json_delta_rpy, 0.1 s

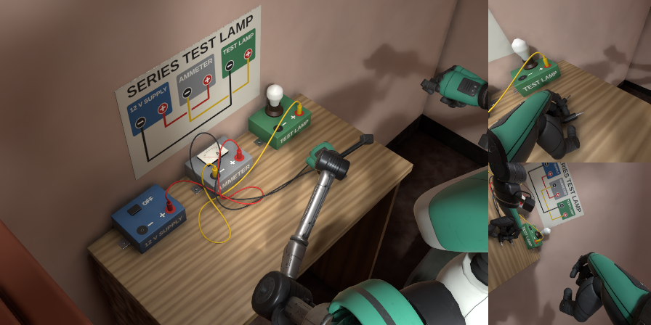R 535 -298 219, 64 -15 -75, 64 64 42, 11, tips 17 28 106, 18 66 107, 6 44 74, -10 40 66, -22 39 60. L 593 -87 0, 0 -43 -90, -100 0 0, 11, tips 18 -29 106, 18 -65 108, 6 -43 74, -10 -40 66, -21 -39 60. Base. Camera -192 542 1153, 59 -28 -76, -43 -90 -1

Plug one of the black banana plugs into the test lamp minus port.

{"left": {"position": {"x": -0.2, "y": -0.1, "z": -1.6}}}
